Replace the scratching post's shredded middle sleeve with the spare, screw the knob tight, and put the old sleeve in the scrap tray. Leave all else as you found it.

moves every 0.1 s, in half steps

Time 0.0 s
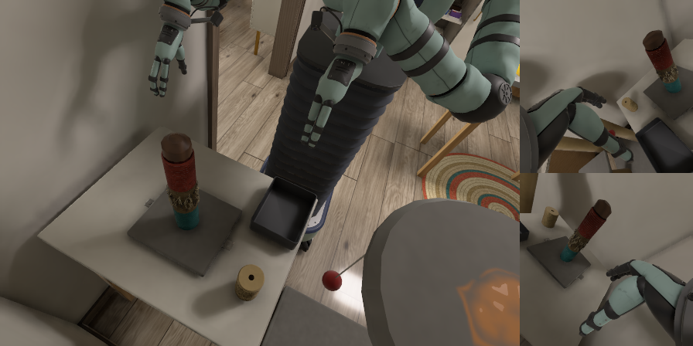C552 R464598386500600500463500407081t513490603i518589604m503590605e479582476 L538578341500600500537500593081t513510603i518411604m503411605e615563354

R503496500 L504496501
R508494494500504500500t500505501i500495501m500495500 L506500500500502500500t500495501i500505501m500505500
R520492483500510500500 L508504500500504500500
R536486463500518500500t500504501i500495501m500495500 L516508498500506500500t500496501i500505501m500505500
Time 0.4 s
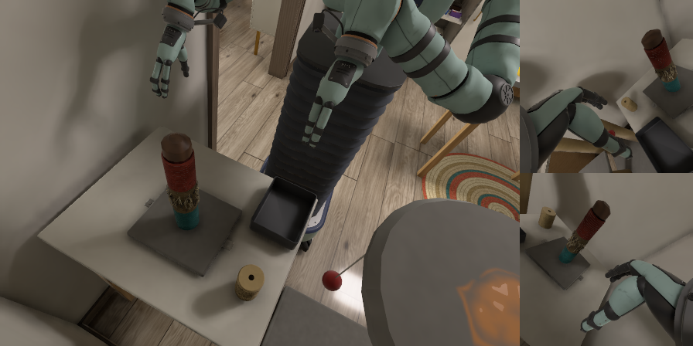C552 R467598383501600500458501409078t513494604i518584605m503585605e479582474 L539579340500600500539500592078t513506604i518416605m503415605e616564354

R553480440500526500500t500502500m500499500 L524516495500510500500t500495500i500504500m500505500
R565476424500534500500t500512501i500493501m500497500e524522389 L530522495500514500500t500494501i500504501m500502500
R569474420500538500500t500503500i500498500e543524375 L532522492500514500500t500481502i500511502m500505501
R571474418499538501500t500510501i500494501m500496500 L532522492501514501500t500497500i500502500m500502500
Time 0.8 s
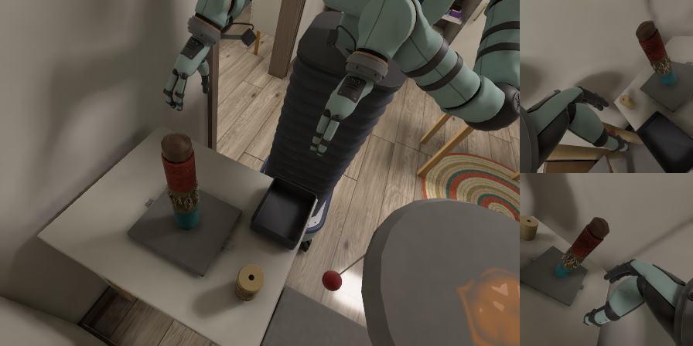C552 R480593367501600500436501423068t513501605i518580606m503583605e484587451 L545584339501600500548500588062t513496606i518423607m504419606e625566354

R572474420499538501500t500496499i500502499m500499500 L530522495501514501500t500486500i500509500m500506500
R572472420499538501500 L530522495500514500500t500508498i500495498m500500499
R572472420500538500500 L530522495500516500500t500508499i500495499m500499500
R571474418500538500500t500497500 L531522494500516500500
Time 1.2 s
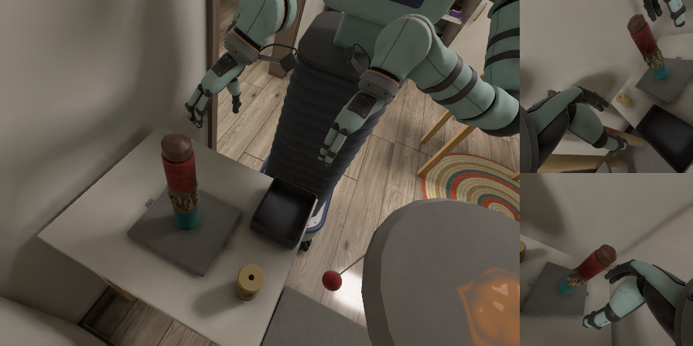C552 R496588348501600500416501445071t513498604i518581605m503582605e503587424 L551590337500600500558500582066t513499605i518421605m504420605e634569354

R571476418500538503500 L531524494500514500500
R572476420500538503500e576448410 L530524495500514500500
R572476420499538501500e558432414 L530522495500514500500
R568476421499538499500e544418420 L527522495501514501500
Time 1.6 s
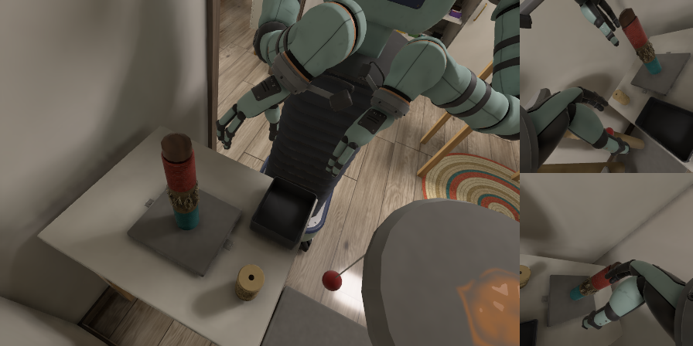C552 R512583330499600501404500472072t513497605i518581605m503582605e521576404 L558595336500600500567500575070t513502605i518419605m504420605e644571355

R564476425499536499500e534404424 L525520497500514500500
R551480441497528500500e522408440 L521516498500510500500
R533486463497520500500e511426460 L514510500500508500500
R515492481497512497500e502454477 L507504501
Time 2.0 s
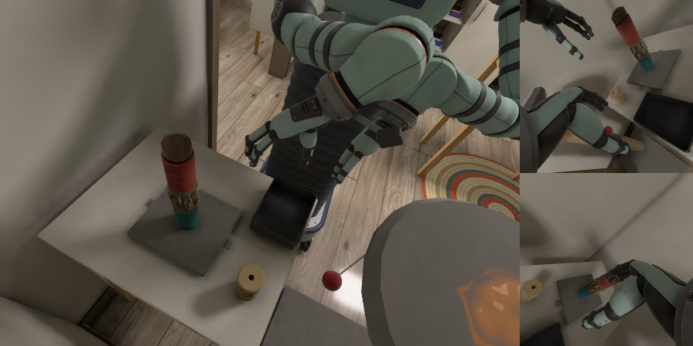C552 R521580318498600501401498490072t513497605i518581605m503582605e527557391 L562599334500600500572500570070t513502605i518419605m504420605e651571356

hold
hold
R499498504
hold
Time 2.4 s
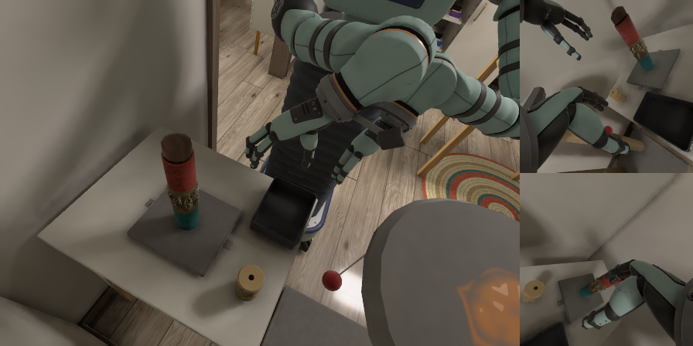C552 R522580317500600500400500492072t513497605i518581605m503582605e527555390 L562599334500600500572500569070t513502605i518419605m504420605e651571356

hold
hold
R499496507 L499496504
hold
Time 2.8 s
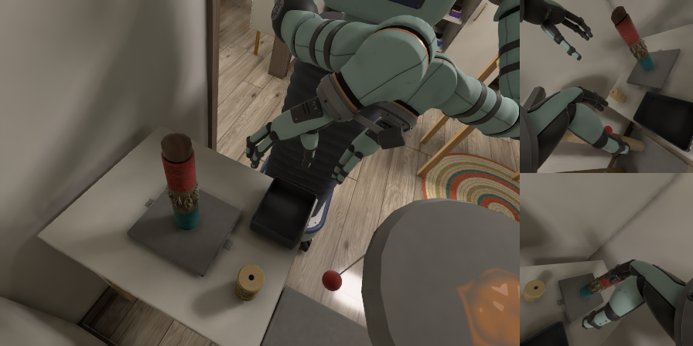C552 R522580317500600500400500492072t513497605i518581605m503582605e527556390 L562599335500600500572500569070t513502605i518419605m504420605e651571356

L499496504
R499496504
L500496503
hold
B503500491
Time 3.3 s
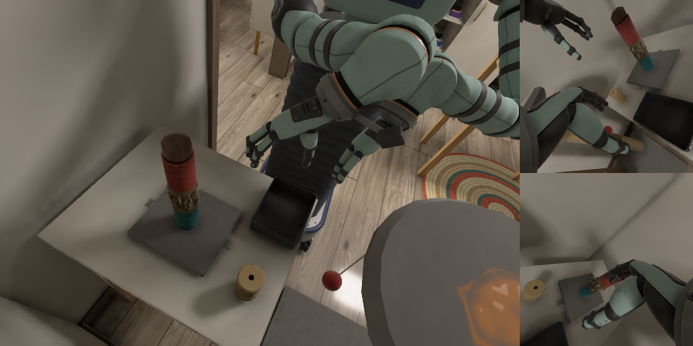C552 R521579318500600500400500492072t513497605i518581605m503582605e527556390 L562599335500600500572500569070t513502605i518419605m504420605e651571356

B510499475
B516498459
B521497446
B524496439
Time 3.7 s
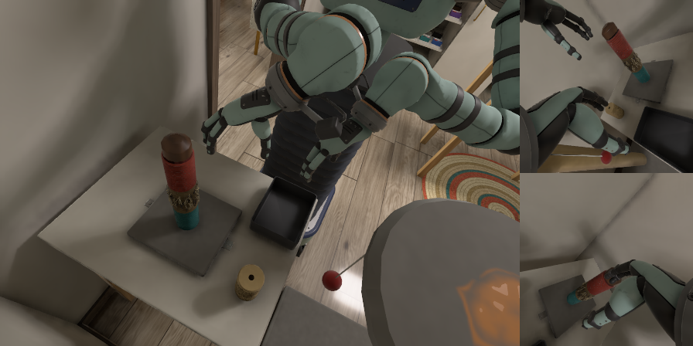C552 R501579321500600500400500505072t513497605i518581605m503582605e518556392 L543599333500600500581500559070t513502605i518419605m504420605e637571344

B524496439
B521496446
B516497459
B509499475
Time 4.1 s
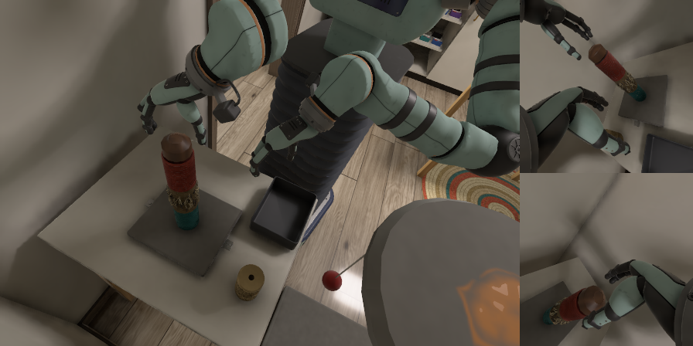C552 R479580327500600500402500519072t513497605i518581605m503582605e505556396 L523599333500600500588500547070t513502605i518419605m504420605e615571330

hold
hold
hold
hold
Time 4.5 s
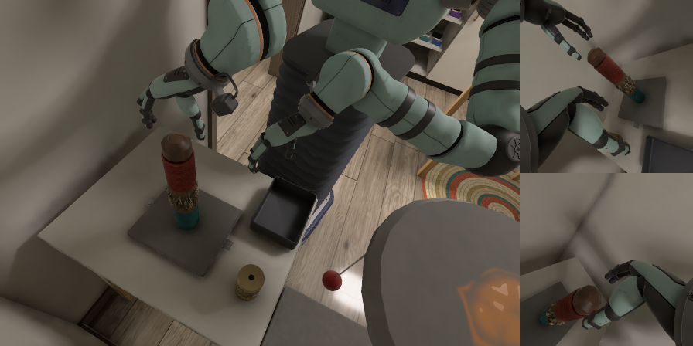C552 R479579329499600500402500521072t513497605i518581605m503582605e504556397 L522599334500600500589500546070t513502605i518419605m504420605e613571328

R496500501
hold
hold
R503494506500500500500
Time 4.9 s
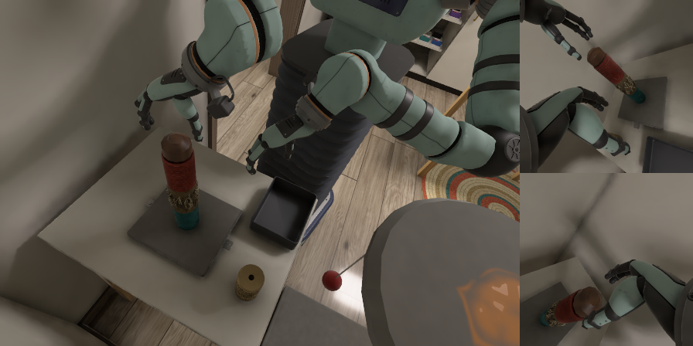C552 R478580329500600500402500521072t513497605i518581605m503582605e504556397 L521599334500600500589500546070t513502605i518419605m504420605e613571328

hold
hold
R501514504500508500500t500504500i500494500m500495500
R500532506500518500500t500510500i500488500m500489500e497492497
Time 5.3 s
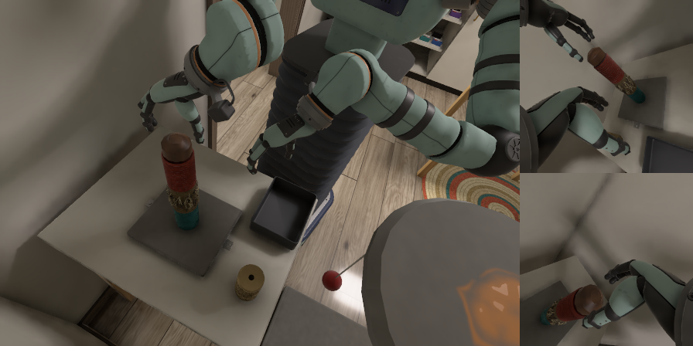C552 R478582329500600500403500525068t513499605i518578605m503580605e505556396 L521599334500600500589500546070t513502605i518419605m504420605e613571328

R500538506500522500500t500511500i500487500m500488500e493486496
R500536506500520500500t500510500i500495500m500489500e494482494
R501528504499520499500t500503500i500495500m500495500e497476492
R501518504499520499500t500503500i500499500m500496500e500472489
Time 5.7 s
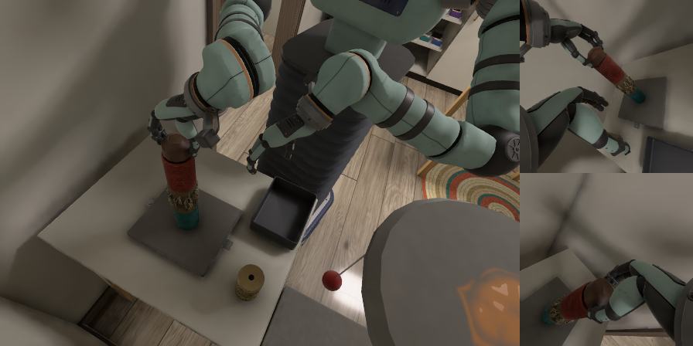C552 R478589329500600500408500538048t513508605i518570605m503569605e504553395 L521599334500600500589500546070t513502605i518419605m504420605e613571328

R501506504500520500500t500499500m500499500e505464486
R501500504500520500500t501514498i500491499m500495499
Rt502528494i499481497m500490498
Rt503537489i499475494m500487496e494492500
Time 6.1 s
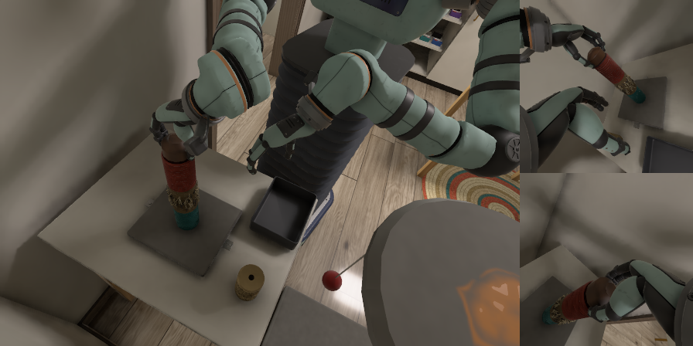C552 R478591329500600500413500550044t513511604i518568605m503568605e505547392 L521599334500600500589500546070t513502605i518419605m504420605e613571328

R503496506499496499500t503533491i499477495m500487497
R500496506499486499500t502529493i499478496m501486497
R499494504500450500500t501523495i499482497m501489498e454546536
R500494506499416501500t500517497i499487498m501492498
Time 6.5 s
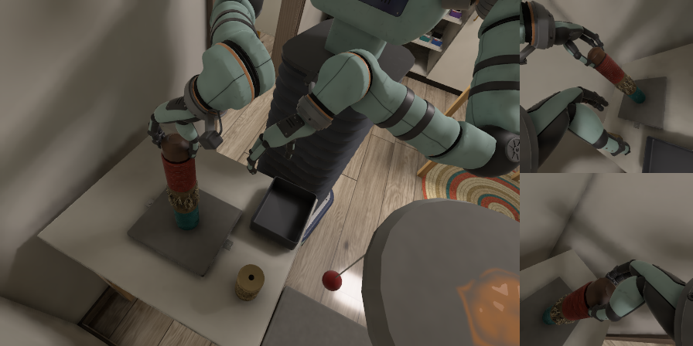C552 R478591329500600500403500525044t513511605i518567605m503567605e500552396 L522599334500600500589500546070t513502605i518419605m504420605e613571328

R502496507500398500500t501513498i499490499m501494499
R501496504501394499500t500509499i499492499m500495499
R501496504501394499500t499507500i500494500
R503496506499394499500t499506500i500495500m500496500
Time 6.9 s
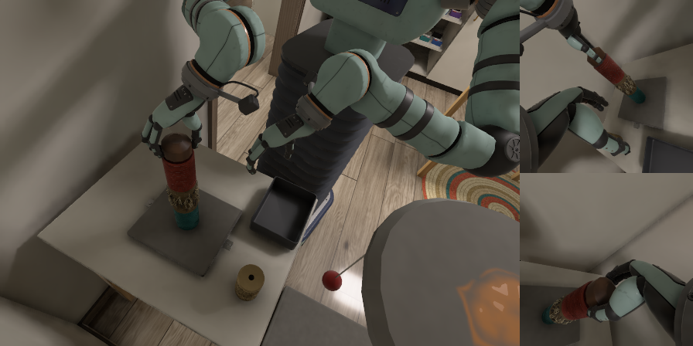C552 R478591329500600500414500449046t514510605i518568605m503567605e481559411 L521599334500600500589500546070t513502605i518419605m504420605e613571328

R503496506499394499500t499510499i500492499m501495499
R501496504500394497500t499515498i499488499m501492499
R501496504500394497500t499521496i499483497m501489497
R501496504499394499500
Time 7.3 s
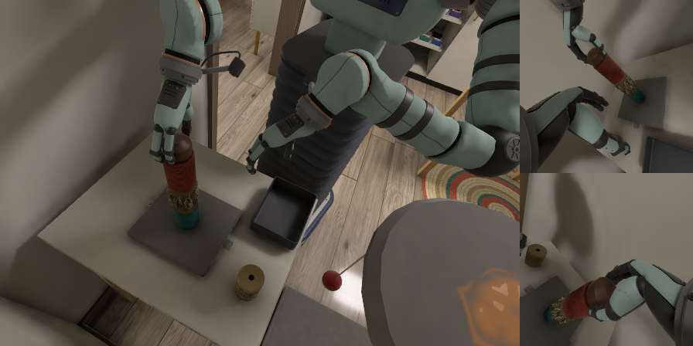C552 R478591330500600501477501403044t513512604i518569605m503568605e469556423 L521599334500600500589500546070t513502605i518419605m504420605e613571328

R500496503499396499500t500519497
R500496503499396499500t501517497i500485498m501490498
R500496503499396499500t501516498i500487499
R500496503499396499500t501514498i500488499m501492499
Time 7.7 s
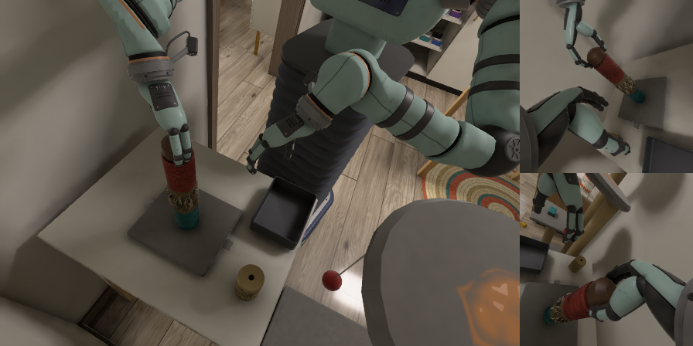C552 R478591330500600500553500415044t512511605i518568605m503568605e468553422 L521599334500600500589500546070t513502605i518419605m504420605e613571328

R500496503500398500500t501513499i499489499
R499496501500406500500t501512499
R501496501500438500500
R501496504500476500500t500514498
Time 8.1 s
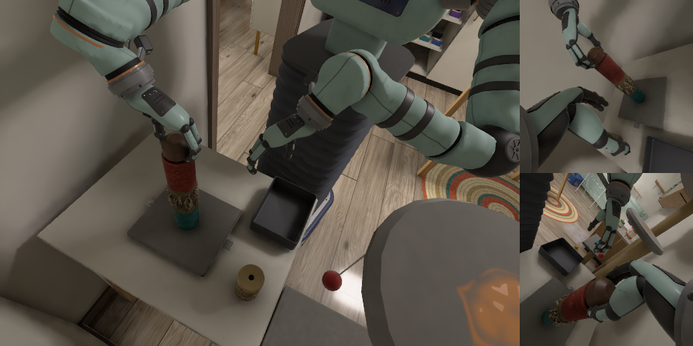C552 R478591329501600500590499456045t513509605i518567605m504567606e479545406 L521599334500600500589500546070t513502605i518419605m504420605e613571328

Rt500517497i499489498
Rt500518497
Rt500515498i499490499m500494499
R501496504t500506500i500496500m500497500
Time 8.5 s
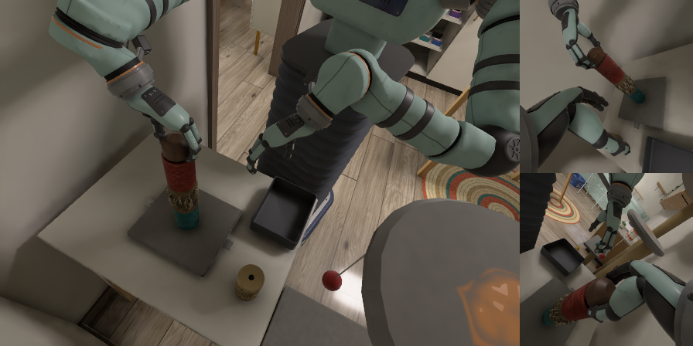C552 R478591329500600500591500458045t513510604i518568605m503567606e479544405 L521599334500600500589500546070t513502605i518419605m504420605e613571328

R501496504500502500500t500499500i500500501m500499500
R501496504500504500500t500498500i500501500m500501500
R501496504500508500500t500498500i500501500m500502500
R499498504499540501500t500498500i500502500m500502500
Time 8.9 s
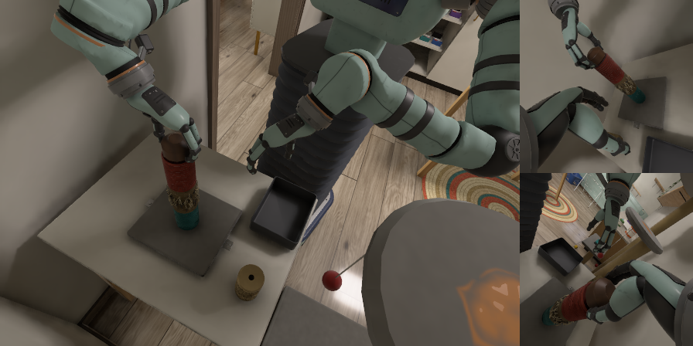C552 R478590329500600500589500455049t513507605i518569606m503569606e478545406 L521599334500600500589500546070t513502605i518419605m504420605e613571328

R499498504499580501500t500496500i500504500m500504500
R500496506499600499500t500497500i500504500
R502496507497604497500t500498500m500504499
R504498504496606496500
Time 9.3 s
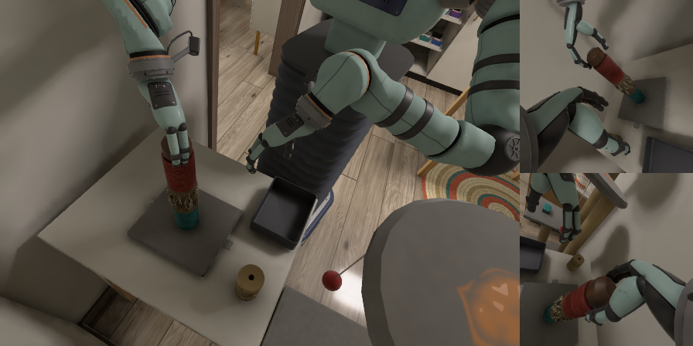C552 R478591330500600500530500405056t513504605i518574606m503573606e467552423 L521599334500600500589500546070t513502605i518419605m504420605e613571328

R504498501496604496500e490514524
R504496501497604497500t500501500
R503496500499606499500
R501496499500606500500i500499500m500499500
